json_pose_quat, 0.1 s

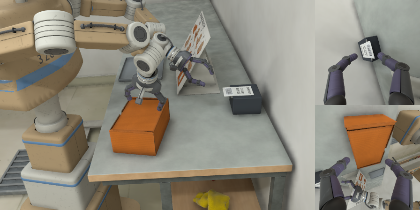R 426 -55 183, -28 43 -86, -95 0 31, 88, tips 0 -53 147, 0 52 147. L 590 242 138, 83 -16 -54, -52 14 -84, 50, tips 0 34 146, 0 -33 147. Base. Camera 761 -977 726, -26 83 -49, 96 25 -8
{"right": {"position": [0.426, -0.055, 0.183], "rotation": [0.047, -0.656, 0.706, 0.263], "gripper": 0.088, "thumb": [0.000, -0.053, 0.147], "index": [0.000, 0.052, 0.147]}, "left": {"position": [0.590, 0.242, 0.138], "rotation": [0.312, -0.546, 0.686, -0.365], "gripper": 0.050, "thumb": [0.000, 0.034, 0.146], "index": [0.000, -0.033, 0.147]}, "base": [0.000, 0.000, 0.000]}

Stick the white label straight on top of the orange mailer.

{"right": {"rotation": [0.046, -0.655, 0.707, 0.262], "gripper": 0.089, "index": [0.000, 0.053, 0.147]}, "left": {"position": [0.601, 0.241, 0.139], "rotation": [0.315, -0.571, 0.662, -0.370], "thumb": [0.000, 0.034, 0.147]}}
